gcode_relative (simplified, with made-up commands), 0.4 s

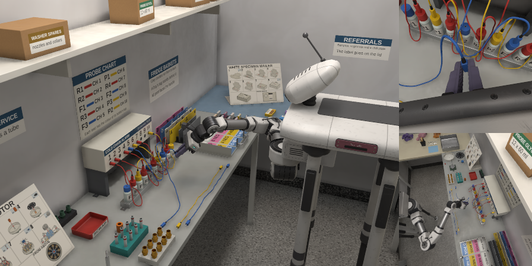R 756 -33 1023, 67 22 -71, 47 -86 19, 11. Base. Camera 18 1495 1934, 34 -84 -43, -93 -38 0

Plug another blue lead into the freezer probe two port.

G91 G1 X68.2 Y44.1 Z3.5 A16.1 B-10.9 C-13.5 S0.0
